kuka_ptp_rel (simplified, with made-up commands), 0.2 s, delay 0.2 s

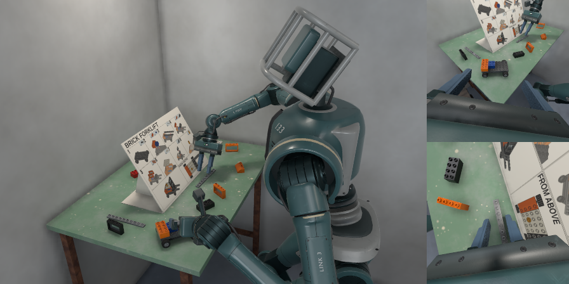R joints 77 66 -98 97 -75 55 -57, 460 -282 55, 9 43 -90, 98 -20 0, 34. L joints -22 34 24 142 -98 71 -48, 336 206 172, 51 -70 -49, -85 -48 -20, 110. Torso joints 317. Base. Camera 40 964 802, 26 -87 -43, -96 -28 -3

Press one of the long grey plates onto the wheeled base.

R: PTP_REL {A1 -0.36, A2 -0.17, A3 -0.02, A4 -0.26, A5 -0.04, A6 -0.30, A7 -0.19}
